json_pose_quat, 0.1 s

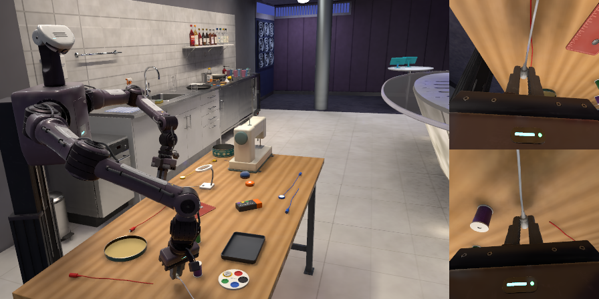R 467 -414 843, -18 33 -92, -86 -51 -2, 13. L 385 164 913, -23 -34 -91, 79 -61 3, 13. Base. Camera 541 -1390 1531, 9 95 -29, 99 -10 -3
{"right": {"position": [0.467, -0.414, 0.843], "rotation": [0.103, -0.853, 0.485, 0.164], "gripper": 0.013}, "left": {"position": [0.385, 0.164, 0.913], "rotation": [0.105, 0.878, 0.429, -0.184], "gripper": 0.013}, "base": [0.000, 0.000, 0.000]}

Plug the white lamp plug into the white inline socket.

{"right": {"position": [0.459, -0.386, 0.865], "rotation": [0.122, -0.835, 0.514, 0.156], "gripper": 0.000}, "left": {"position": [0.391, 0.131, 0.913], "rotation": [0.119, 0.870, 0.446, -0.171], "gripper": 0.000}}
